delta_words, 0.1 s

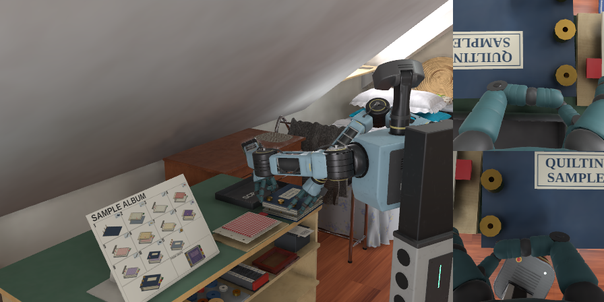R 280 801 1867, -37 89 28, 59 -1 81, 55, tips 18 -92 115, 19 -21 85, -19 38 131, -19 -38 131. L 163 799 1955, 36 89 -29, -62 0 -78, 55, tips 18 92 115, 19 21 85, -19 -38 131, -19 39 131. Base. Camera 850, -1 29 96, 100 3 0

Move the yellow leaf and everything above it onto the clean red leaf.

R left 3 up 3 away 3 tipleft 1 close 1t500500500i500500500m500500500r500501500 L right 3 up 1 near 3 tipright 1t500500500i500500500m500501500r500500500 B500500500
